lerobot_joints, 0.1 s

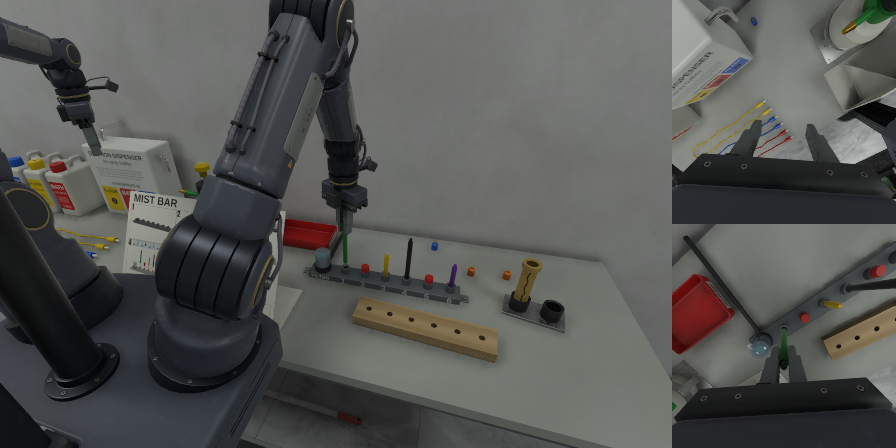R joints -8 39 -16 99 -15 42 35, 484 -238 163, 0 0 -100, -48 -88 0, 11. L joints 21 17 -2 82 -18 74 -59, 438 443 337, 0 -1 -100, -64 -77 1, 63. Torso joints 568. Base. Camera -203 -443 613, 81 27 -52, 30 -95 -3
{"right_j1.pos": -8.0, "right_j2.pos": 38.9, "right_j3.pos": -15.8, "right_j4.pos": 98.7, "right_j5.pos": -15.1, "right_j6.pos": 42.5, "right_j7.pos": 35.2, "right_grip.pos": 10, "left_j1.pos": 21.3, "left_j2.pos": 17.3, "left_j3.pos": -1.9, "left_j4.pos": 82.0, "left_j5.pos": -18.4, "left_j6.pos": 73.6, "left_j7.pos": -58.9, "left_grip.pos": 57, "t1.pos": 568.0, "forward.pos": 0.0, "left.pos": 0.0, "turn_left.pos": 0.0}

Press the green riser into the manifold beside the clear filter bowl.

{"right_j1.pos": -7.4, "right_j2.pos": 40.4, "right_j3.pos": -15.9, "right_j4.pos": 99.0, "right_j5.pos": -15.1, "right_j6.pos": 40.7, "right_j7.pos": 35.1, "right_grip.pos": 0, "left_j1.pos": 21.3, "left_j2.pos": 17.3, "left_j3.pos": -1.9, "left_j4.pos": 82.0, "left_j5.pos": -18.4, "left_j6.pos": 73.6, "left_j7.pos": -58.9, "left_grip.pos": 57, "t1.pos": 568.0, "forward.pos": -0.2, "left.pos": -0.1, "turn_left.pos": 0.0}
